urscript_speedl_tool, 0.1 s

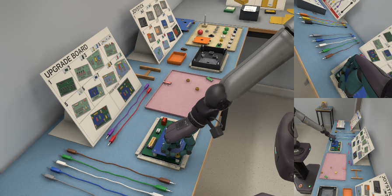R 77 662 625, 1 100 0, -100 1 -6, 3, tips 18 33 106, 18 59 108, 6 45 63, -10 42 56, -22 42 51. Base. Camera 693, -2 57 82, 100 3 0

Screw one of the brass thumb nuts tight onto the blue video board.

speedl(in_tool([0.000, 0.000, 0.000, -0.01, 0.01, 0.63]), a=5)
rq_move(255)
set_thumb([0.000, 0.000, 0.000])
set_index([0.000, 0.000, 0.000])
set_middle([0.000, 0.000, 0.000])
set_ring([0.000, 0.000, 0.000])
set_little([0.000, 0.000, 0.000])
set_base([0.000, 0.000, 0.00])
